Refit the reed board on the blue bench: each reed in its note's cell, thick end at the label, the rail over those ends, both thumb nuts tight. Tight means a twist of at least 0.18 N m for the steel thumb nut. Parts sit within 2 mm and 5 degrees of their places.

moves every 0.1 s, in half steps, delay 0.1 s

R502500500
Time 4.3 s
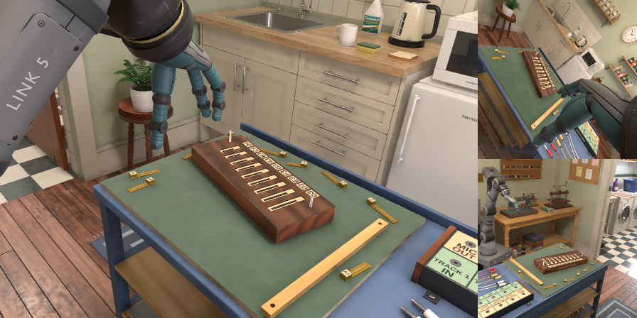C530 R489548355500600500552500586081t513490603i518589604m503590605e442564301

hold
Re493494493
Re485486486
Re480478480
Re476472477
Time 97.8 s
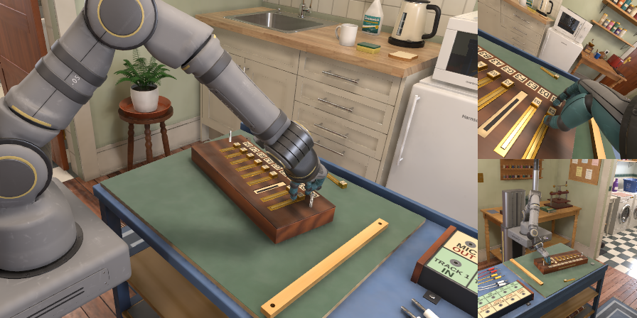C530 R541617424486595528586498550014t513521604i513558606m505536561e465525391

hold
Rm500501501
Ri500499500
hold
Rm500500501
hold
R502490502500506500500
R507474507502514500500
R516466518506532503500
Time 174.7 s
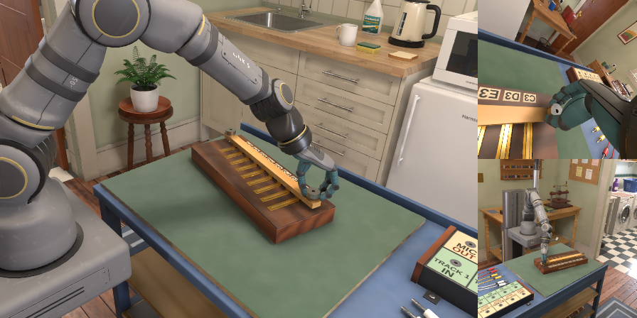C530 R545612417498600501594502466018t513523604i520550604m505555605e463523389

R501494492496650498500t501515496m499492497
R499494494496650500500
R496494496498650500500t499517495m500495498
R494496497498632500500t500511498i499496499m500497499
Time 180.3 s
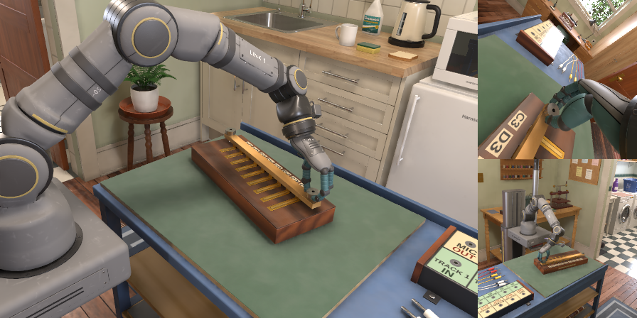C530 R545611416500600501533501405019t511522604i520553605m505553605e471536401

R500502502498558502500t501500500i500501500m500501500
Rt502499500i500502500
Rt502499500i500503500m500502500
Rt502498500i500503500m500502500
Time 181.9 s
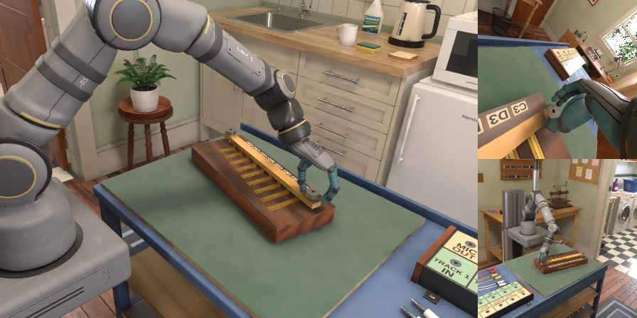C530 R545611416499600500588500452034t513516604i521562606m506563605e464525394

R498502502502364502500e498484401
R500502500502372500500
R502502500502376500500
R504498500504372498500
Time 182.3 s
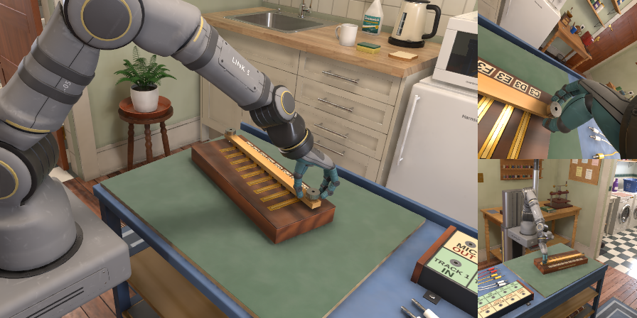C530 R544612417498600498594503534034t513516604i521562606m506563605e464522374

R506492501506368499500
R508484497508362499500
R509484493508362499500t500504500i499495500m500496500
R505490492506360501500t500505500i499494500m500495500e570662467
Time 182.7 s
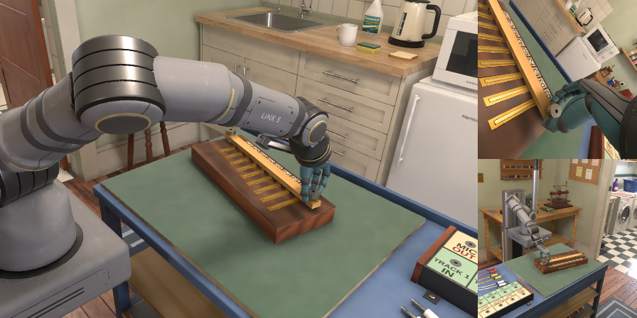C530 R544611417500600498545502589033t513517604i520562606m506562605e475543348

R503498494504360502500t500505500i500494500m500495500e573634536
R500502498504358502500t500504500i500494500m500495500
R500504500502372502500t500504500i500494500m500495500
R498504500502410502500t500504500i500498499m500495500
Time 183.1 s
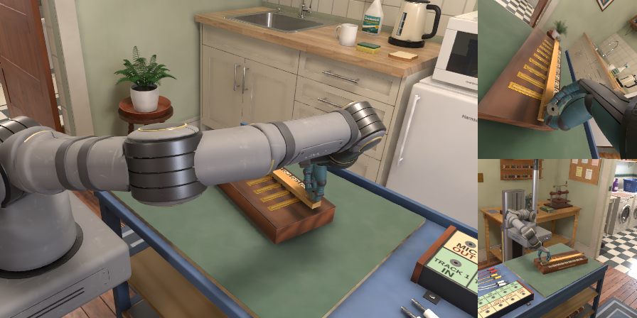C530 R545611416500600499478501598023t513522604i520557606m506557605e483560352

R496502500t500502500m500499500
Rt500505498i499494498m500498499
R498500498498510500500t501511497i499491498m499496498
R500500498498552500500t502517495i498489498m499493497
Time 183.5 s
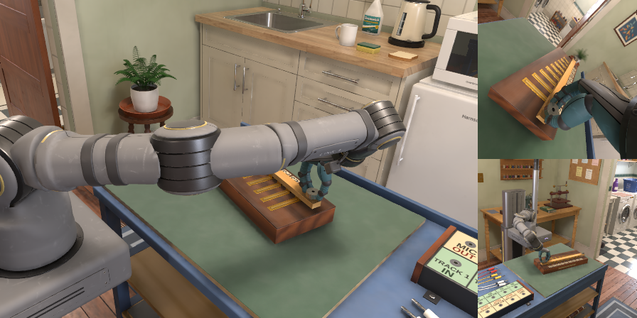C530 R545611417499600500451500587020t512522604i520555605m505554605e488565365

R500500498498594500500
R498500498500624500500t503516495e441436377
R498502500500638500500i499489497
R498502500502642500500
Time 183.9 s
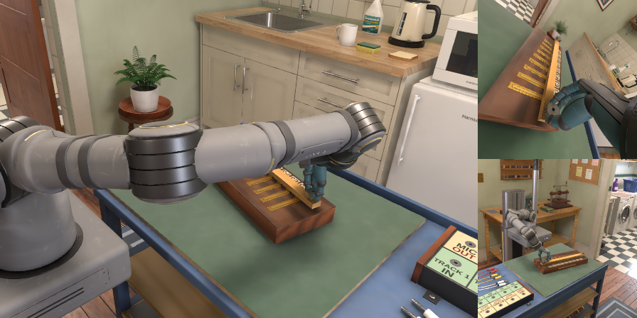C530 R545611416500600499507501600018t511524604i520555606m505554605e481556349

R498502502502642500500
R496506502500640500500
R496508502500636500500
R496504500500632498500t506516495i498491497
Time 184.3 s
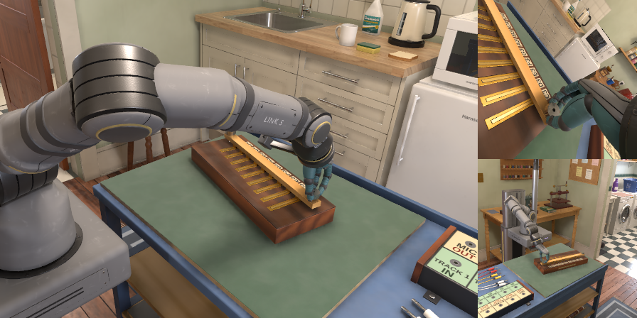C530 R545611417498600499569502572018t509523604i521553606m505553604e473538351

R498500498500626498500e434416682
R500496498500626496500t506515496m500493498
R502496500500632496500
R502496500498638496500
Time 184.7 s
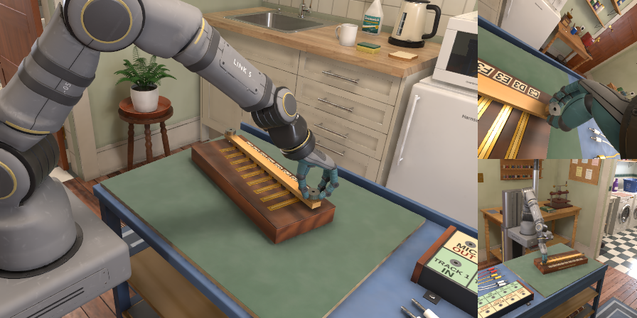C530 R544612416498600500600502509018t509524603i521554606m505554605e462521379

R502498500496640498500e523536583
R502498500496640498500
R502498500496642500500
R502498502498642500500
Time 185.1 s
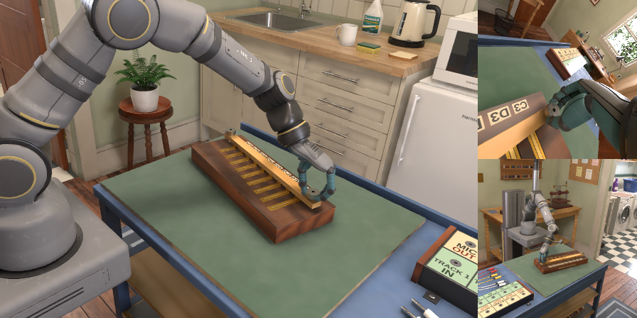C530 R545611416499600501570501429018t509523604i521553606m505553605e466528396

R500500502498638500500t503514497i498493498m500495499
R500500502498608500500t502506499i499497499m500498499
R500500502498568502500t501500500i500501500m500500499
R500500502498532502500t502499500i500501500m500501499
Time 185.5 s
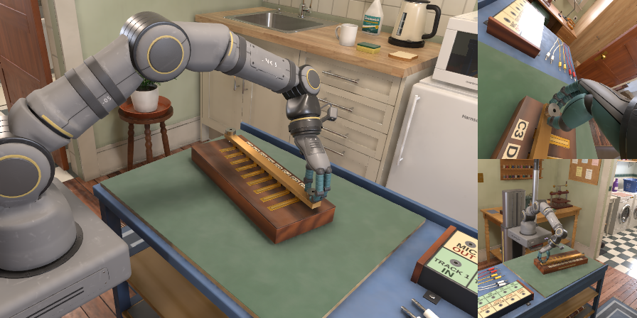C530 R545611416500600500513500401019t507522604i521554606m505554605e474542404

Rt502498500i500502500m500501500
Rt502497500i500502500m500501500
Rt501495500i500505500m500504500
Rt502494500i500508500m500507500
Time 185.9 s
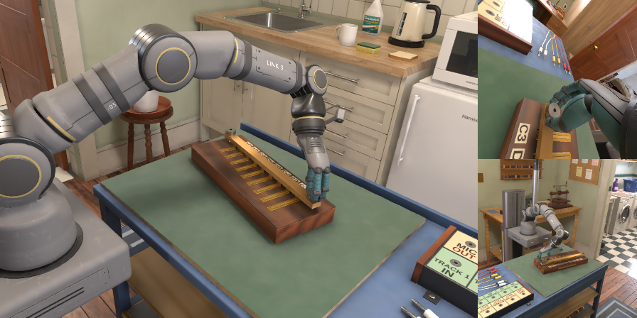C530 R545611417500600500508500400026t509519604i521557606m505557605e475544405

Rt503497500
hold
R500498498500490500500m501501500
R500498498502452500500t501500500i499500499e478450480
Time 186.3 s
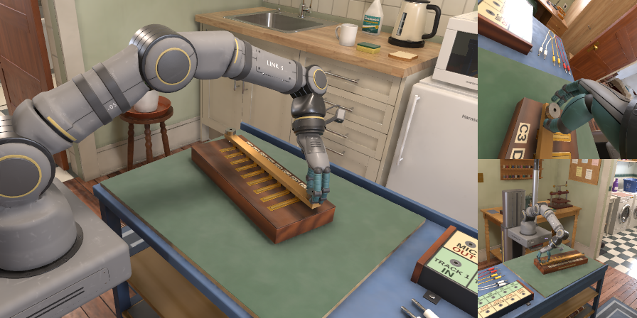C530 R545611417500600500509500400035t511516604i521563606m505563605e475544405

R500496498502410500500
R498496500502378500500
R498498500500364500500
R496498502500360500500
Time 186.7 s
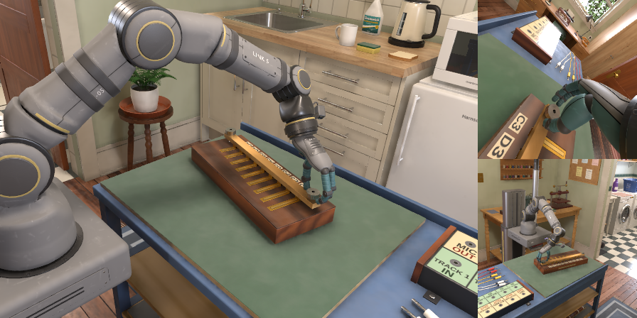C530 R545611416499600500561500421035t512516604i520563605m506563605e467530398

R498500502500358500500
R496500502502358500500e466454422
R496502502502360500500
R498502500502368500500
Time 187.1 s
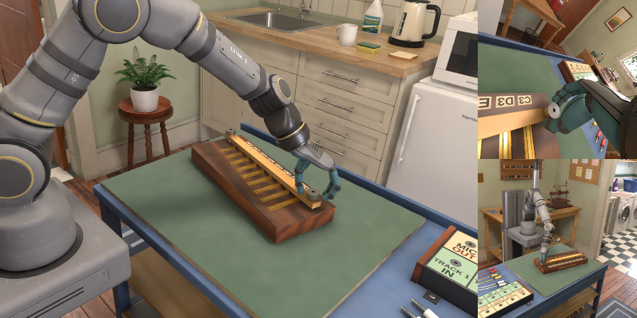C530 R544611417498600499599502489035t512516604i520563605m506563605e461521386

R500502500502374500500
R502500500502376500500
R506496501504370500500e568610300
R508486499506364499500
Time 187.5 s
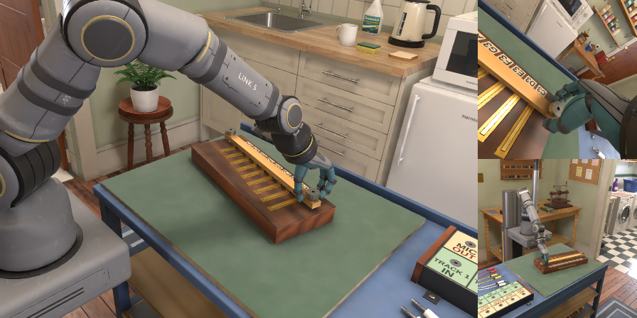C530 R543613417498600496582504558035t512516604i520563605m506563605e468527363

R511482495508362499500m500499500
R509484493508360499500t501504500i500496500m500495500
R505494494506360501500
R500500496504358502500m500495500
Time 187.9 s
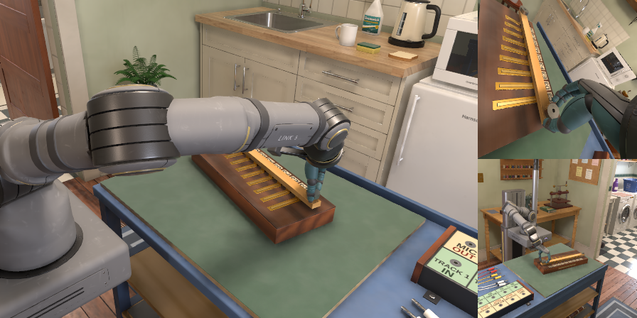C530 R545611417500600498527502596031t512517604i520561605m506560605e476547347

R500504498502360502500t500503500i500496500m500495500
R498502500502390502500t500503500m500495500
R496502502502434502500i500497500m499500500
R496500500t500503500i500502500m500501500
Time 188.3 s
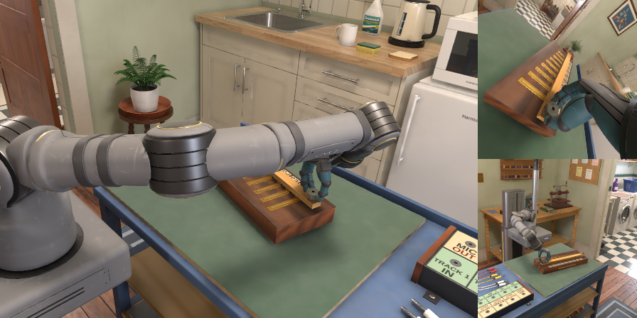C530 R545611417500600500454500589023t513521604i520557605m505555605e488564364

Rt500503500
R500500500498528500500t500504500
R500500500498574500500t500501500i500499500m500498499e470472408
R500500500500612500500t501505499i500497500m500496499
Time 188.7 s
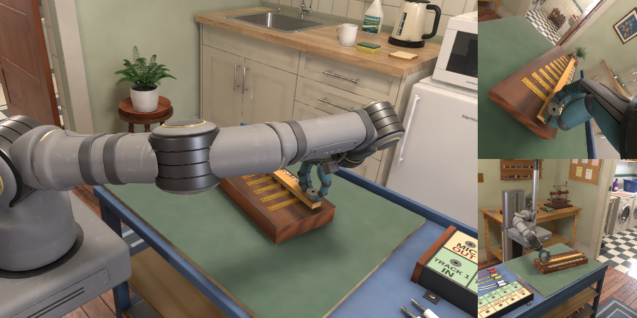C530 R545611416500600500457500590024t513523604i520560605m506557605e488564365

R498500500500632500500t501510497i499494499m500494498
R496498502502638500500t502515495i499493498m500492497
R496500504502640500500t502514496
R496502504502640498500t502515496i499494499
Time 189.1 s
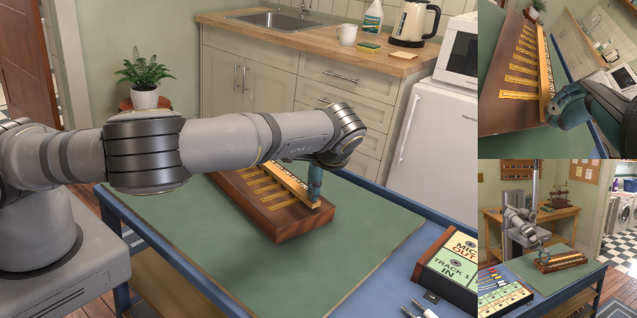C530 R545611416499600498536502593019t511524604i520556604m506555604e476548347

R496504504500640500500t503515496
R496504504500636498500m499494498
R498500502502628498500t505515496i500495499e434396686
R500496502502626496500
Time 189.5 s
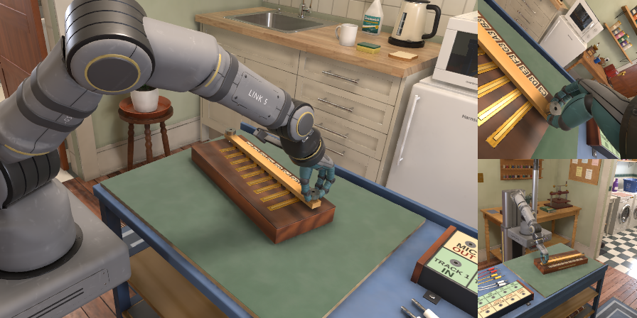C530 R544612416498600498591503542018t510525604i519556605m505555604e465524370

R502494502502628496500
R504494502498634496500e486504613
R506494503496640496500
R506494503496642496500
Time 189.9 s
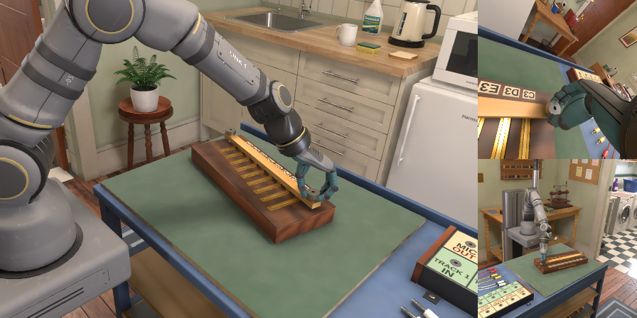C530 R544612416498600501596502471019t511525604i520556605m505555604e461522389

R506496503496642498500
R504496502498640498500
R504496500498640500500
R502496500498626500500t503510497i499497499m500497499
